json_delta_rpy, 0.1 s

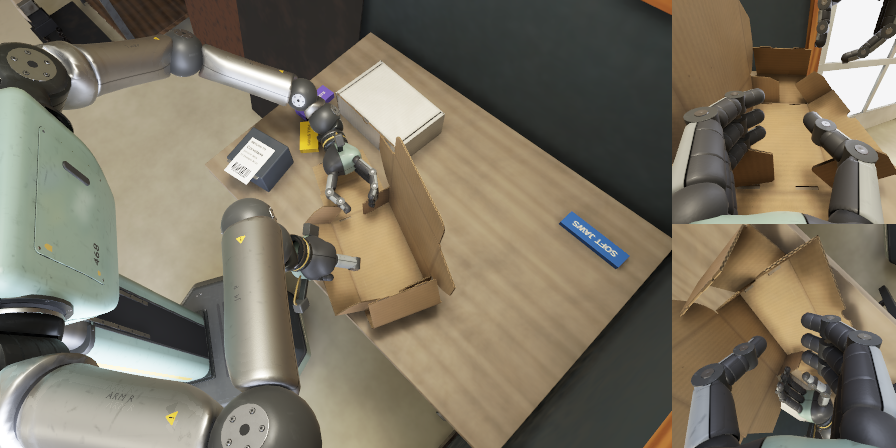R 484 -101 161, 41 4 -91, -84 39 -37, 36, tips 0 -28 145, 23 26 147, 0 26 146, -23 27 146. L 561 52 105, 8 -99 -7, -100 -8 -4, 41, tips 0 30 145, 23 -28 147, 0 -29 147, -23 -27 147. Base. Camera 496 -374 967, 0 41 -91, 96 -25 -11

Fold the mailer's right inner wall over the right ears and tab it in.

{"right": {"position": {"x": -6.3, "y": 4.1, "z": -2.6}, "rotation": {"roll": -2.0, "pitch": 0.5, "yaw": 4.2}}}
